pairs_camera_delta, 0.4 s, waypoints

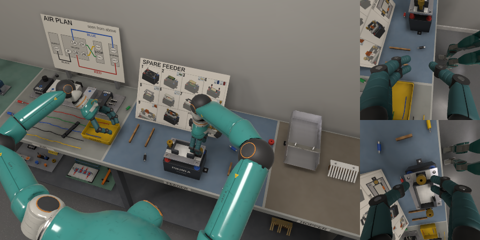R 81 98 1237, 4 64 77, -49 68 -54, 43, tips 0 -30 146, 12 29 147, -12 30 147. L -283 26 1301, 63 61 48, -25 75 -62, 37, tips 0 27 145, 12 -27 147, -12 -26 147. Base. Camera 2054, -3 -64 -77

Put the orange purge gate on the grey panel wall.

R: position x=+25 y=-21 z=+3 rotation rx=-2.2 ry=-3.4 rz=-14.4 grip=-1 thumb thumb_x=+0 thumb_y=+0 thumb_z=+0 index index_x=+0 index_y=+1 index_z=+0 middle middle_x=+0 middle_y=+0 middle_z=+0 | L: position x=+0 y=+0 z=+0 grip=+1 thumb thumb_x=+0 thumb_y=+1 thumb_z=+0 index index_x=+0 index_y=+0 index_z=+0 middle middle_x=+0 middle_y=+0 middle_z=+0
